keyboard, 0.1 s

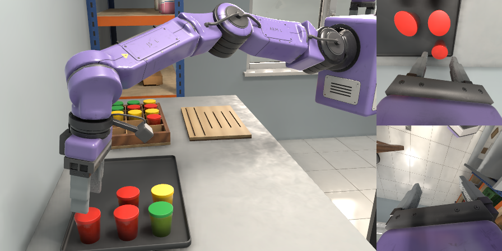R 709 123 1520, 0 100 0, -84 0 -53, 94. L -181 329 544, -16 99 2, -9 1 -100, 56. Base. Camera 425, 0 35 94, 100 1 0

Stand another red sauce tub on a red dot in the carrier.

-
